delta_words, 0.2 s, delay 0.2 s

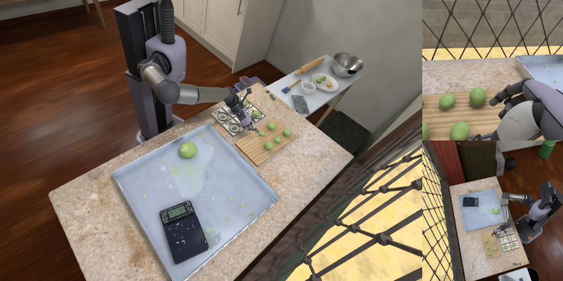R 293 775 662, 72 69 10, 14 0 -99, 32, tips 12 8 105, 12 70 105, 6 36 62, -8 34 55. Base. Camera 863, 8 81 58, 99 -10 0

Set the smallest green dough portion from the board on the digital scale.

R right 16 down 20 away 2 close 1t500499500i500500500m500501500r500500500
